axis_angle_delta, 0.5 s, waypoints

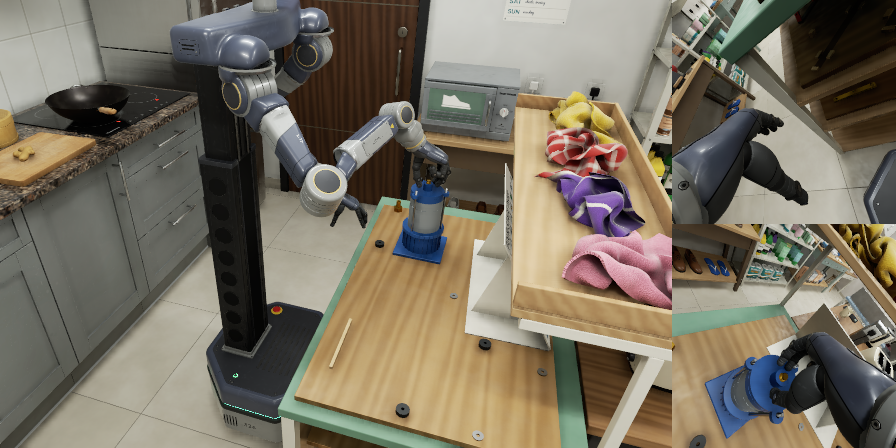R 493 14 1033, 1 1 -100, 84 54 2, 34, tips 15 22 124, 23 71 125, 6 71 125, -10 40 66, -22 39 59. L 191 289 669, 0 0 -100, -96 -29 0, 96, tips 15 12 123, 21 -106 124, 4 -106 125, -13 -107 122, -28 -104 102. Base. Camera 614 -1227 1655, -25 81 -53, 95 31 2

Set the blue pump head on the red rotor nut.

right position: 0.1 0.0 0.1; gripper: 7.2; thumb: 0.0 -3.5 -0.1; index: -0.8 3.5 -0.1; middle: 0.0 -2.7 -4.9; ring: 0.0 0.0 0.0; little: 0.0 0.0 0.0
left position: 0.0 0.0 0.0
